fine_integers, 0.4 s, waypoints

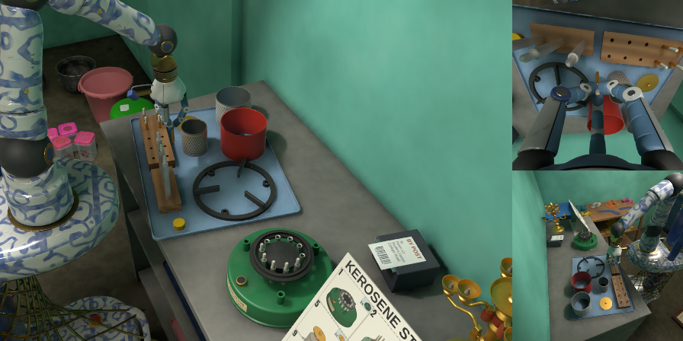R 395 187 176, 3 2 -100, 38 92 3, 2, tips 0 -9 146, 8 4 146, -8 4 146. Base. Camera 284 -960 1052, 22 70 -68, 96 -26 4
39488,18745,17585,6109,30581,392,179,0,-902,14571,768,436,14576,-765,441,14583,0,0,0

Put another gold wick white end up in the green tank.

46159,4431,19376,10838,29218,275,0,0,221,13929,-725,-393,13554,729,-391,13569,-4,-1,1
